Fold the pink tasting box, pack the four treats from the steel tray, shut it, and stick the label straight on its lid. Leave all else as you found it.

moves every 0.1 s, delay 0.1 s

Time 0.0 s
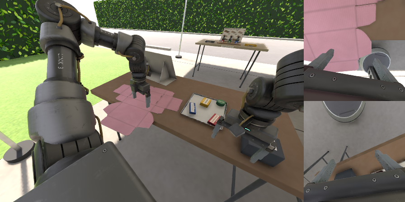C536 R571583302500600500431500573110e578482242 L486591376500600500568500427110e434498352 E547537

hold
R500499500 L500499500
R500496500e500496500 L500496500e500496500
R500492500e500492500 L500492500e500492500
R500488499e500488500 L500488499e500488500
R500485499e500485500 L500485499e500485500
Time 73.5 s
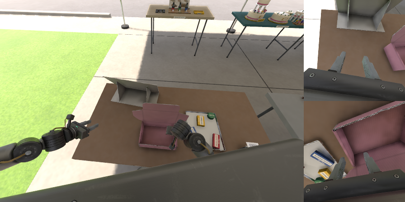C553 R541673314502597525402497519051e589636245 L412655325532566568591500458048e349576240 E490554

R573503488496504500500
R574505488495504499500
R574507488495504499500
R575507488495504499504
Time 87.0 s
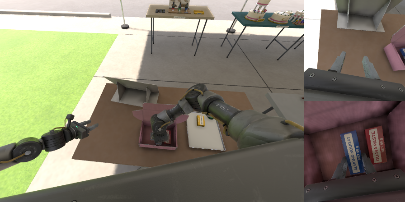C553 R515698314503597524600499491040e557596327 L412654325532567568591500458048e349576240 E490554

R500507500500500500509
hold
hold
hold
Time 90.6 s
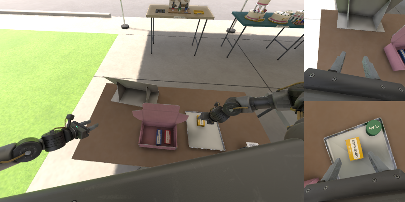C553 R599679343507594533598500481076e637566307 L412654325532567568591500458048e349576240 E490554

hold
R501524505
R502545509
R502547507
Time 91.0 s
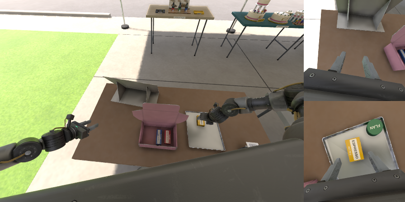C553 R599685344507594533598500481076e636568308 L412654325532566568591500458048e349576240 E490554

R501533503
R500521500
R499514499
hold
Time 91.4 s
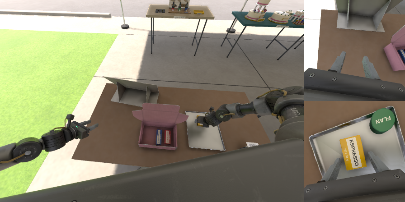C553 R599698345507594533598500481076e628579310 L412654325532567568591500458048e349576240 E490554

R500502500
hold
R500500500500499500475
R500500499
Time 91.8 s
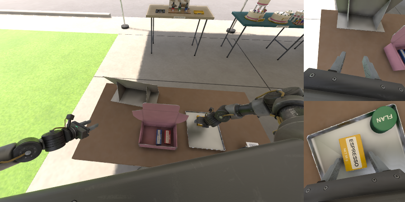C554 R599699345507594533598500481076e628579310 L412654325532567568591500458048e349576240 E490554

hold
R500500500
hold
hold
hold
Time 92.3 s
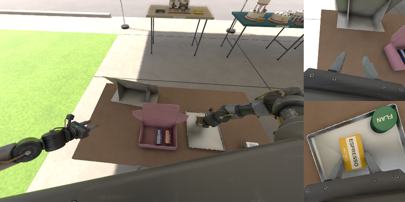C553 R599699345506594533598500482054e628579310 L412654325532567568591500458048e349576240 E490554

hold
hold
hold
R501499500
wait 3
R500495500e500495503
R500489500
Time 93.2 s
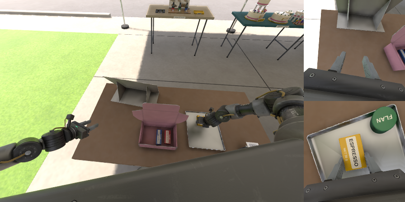C553 R599699345506594533598500482054e628579310 L412654325532567568591500458048e349576240 E490554

R500478500
R497470495
R483468478
R467472459
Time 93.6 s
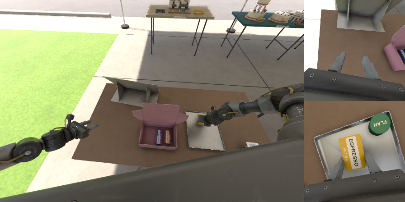C554 R599691345506594533598500482054e632573309 L412654325532567568591500458048e349576240 E490554

R456475449500499500500
R451477450500498500500e486507512
R449480456e471512524
R450484463499499500500e453518534
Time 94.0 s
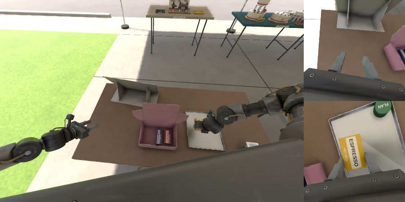C553 R583680327506594534599500483054e632573310 L412654325532566568591500458048e349576240 E490554

R451487470499499500500e433521543
R453489476500498499500
R455490482500498499500
R451492488e384508536
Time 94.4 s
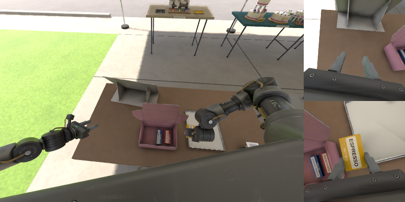C554 R563674313504594533599501485054e607580325 L412654325531567568591500458048e349576240 E490554

R447493492500499499500e376492528
R443494496e381481517
R437497502501499499500e397473505
R431500508500498499500e421474498
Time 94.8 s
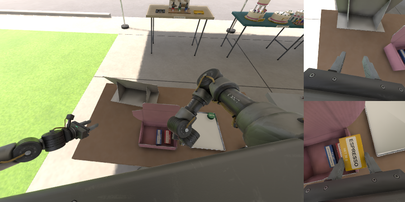C553 R543670310504594533599500487054e562579336 L412654325531567568591500458048e349576240 E490554

R429503517e449481495
R432505523500498500500e469492494
R434508529500498501500e480499494
R440511531e483505492
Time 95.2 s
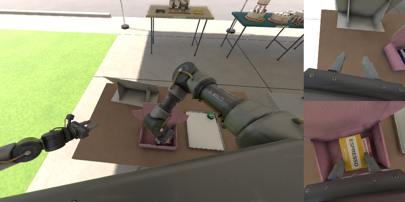C553 R515671316505594534599499489054e538571335 L412654325532566568591500458048e349576240 E490554

R463519521
R485526509e503524492
R499530501e512531492
R503531500e514532491
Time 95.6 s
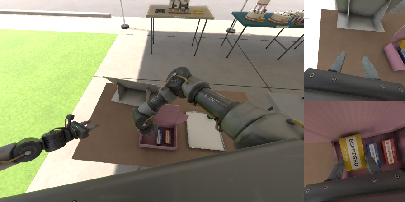C554 R498679324504594533600499490054e534576331 L412654325532567568591500458048e350576240 E490554

R503531499e511529490
R501529499e510527489
R500526500e510524490
R501522500e507518492
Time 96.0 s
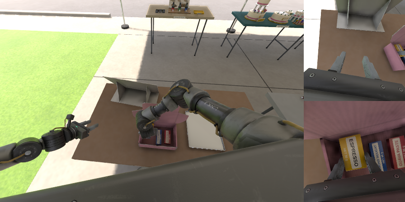C554 R498692324504594534600499490054e537589327 L412654325531567568591500458048e349576240 E490554

R501515501
R501510501500499500510
hold
R500502500
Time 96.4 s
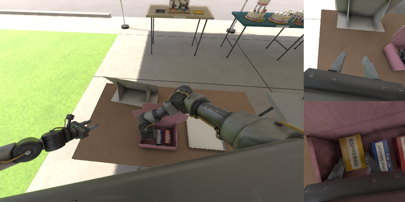C553 R498699325504594534600499491056e539594325 L412654325532567568591500458048e349576240 E490554

hold
R500500500
hold
hold
R500483500
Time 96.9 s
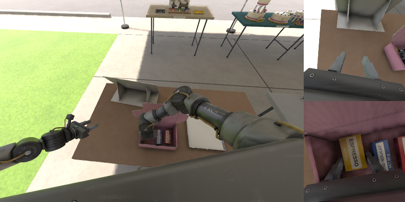C553 R498699325504594534600499491064e539594325 L412654325532566568591500458048e349576240 E490554

R500465500
R500447499
R504440497e496460519
R526452490e500457520
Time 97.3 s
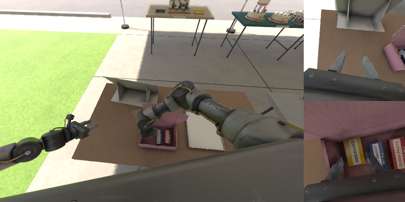C554 R498683324503594534600500491064e540583331 L412654325532566568591500458048e349576240 E490554

R550471482499501500500e514466518
R567484479498501500500e531481515
R570487482497500500500e542488512
R572489487497500499500
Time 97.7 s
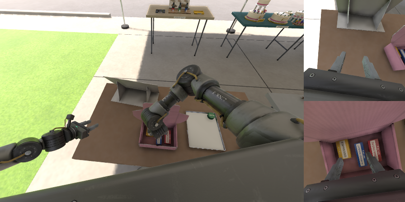C553 R515672319502594533600501491064e546574336 L412654325532566568591500458048e350576240 E490554

R571490491497501499500
R571492496
R571494501498500500500
R571497508497500500500
